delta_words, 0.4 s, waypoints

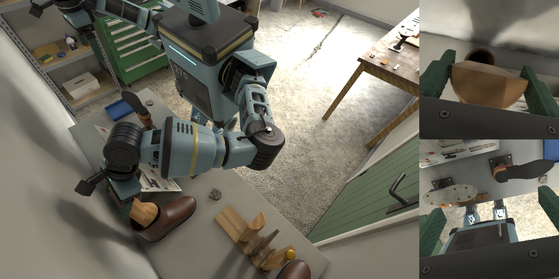R -388 383 630, 0 100 0, -67 0 74, 110. L -241 535 172, -34 90 -27, -64 -1 77, 77. Base. Camera 981, 1 82 57, 100 -1 0

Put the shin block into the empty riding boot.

R right 0 L right 2 down 151 away 1 ccw 1 tipright 1 close 10 B500500500
